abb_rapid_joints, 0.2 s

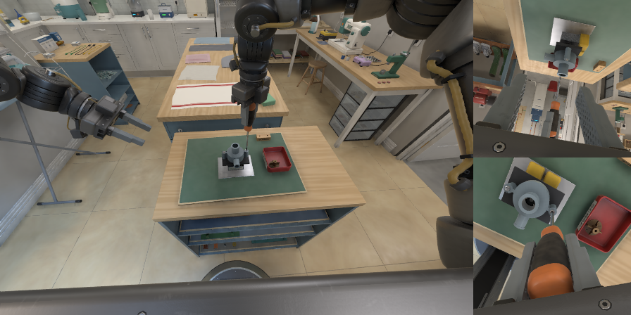R joints 126 4 -115 85 -70 36 125, 545 -58 263, 2 2 -100, 71 -71 0, 29. L joints 107 63 -95 108 -54 41 64, 489 257 259, 0 -75 -66, 100 1 0, 52. Torso joints 736. Base. Head -2 50. Camera 126 -3 568, 65 -3 -76, -4 -100 0
T_ROB_R: MoveAbsJ [125.7,4.0,-114.7,85.0,-70.3,36.3,125.2], vmax, fine, tool0;
T_ROB_R: g_MoveTo 28.8;
T_ROB_L: MoveAbsJ [107.2,63.2,-95.3,108.1,-53.9,40.6,64.5], vmax, fine, tool0;
T_ROB_L: g_MoveTo 52.3;
Set_torso [736.0];
Set_base [0.0,0.0,0.0];
Set_head [-2.3,49.8];

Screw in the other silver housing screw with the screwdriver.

T_ROB_R: MoveAbsJ [124.8,3.8,-113.9,84.2,-71.8,35.8,144.7], vmax, fine, tool0;
T_ROB_R: g_MoveTo 0.1;
T_ROB_L: MoveAbsJ [107.3,63.1,-95.3,107.9,-53.9,40.7,64.5], vmax, fine, tool0;
Set_torso [735.2];
